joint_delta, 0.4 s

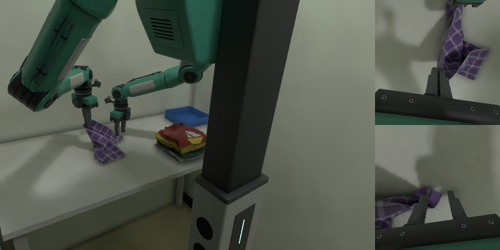R joints 39 -2 -53 37 31 -65 5, 627 -38 31, 3 2 -100, 48 -88 0, 40. L joints 32 21 -51 78 40 -82 -33, 586 137 139, 2 -9 -100, -95 -31 1, 2. Torso joints 921. Base. Camera -489 524 603, 68 -62 -38, -64 -76 9

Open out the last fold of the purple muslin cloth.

R500497500493499506498500 L500500500500500500499498 B500500500
